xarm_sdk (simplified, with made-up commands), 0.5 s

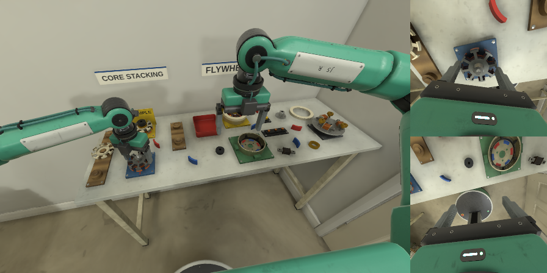R 476 -158 1014, 0 0 -100, 0 -100 0, 110. L 541 188 848, 1 0 -100, -32 -95 -1, 83. Base. Camera 137 -11 1319, 72 -10 -69, -13 -99 0
right.set_servo_cartesian([475.9, -158.3, 1013.8, 180.0, 0.1, 0.0])
right.set_gripper_position(850)
left.set_servo_cartesian([541.0, 188.3, 847.6, -179.7, -0.2, -18.4])
left.set_gripper_position(641)
base.move(0.0, 0.0, 0.0)

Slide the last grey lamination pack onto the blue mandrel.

right.set_servo_cartesian([475.8, -158.6, 1013.7, 180.0, 0.1, 0.0])
left.set_servo_cartesian([540.9, 188.6, 847.7, -179.7, -0.2, -18.4])
left.set_gripper_position(749)
base.move(0.1, 0.0, 0.0)
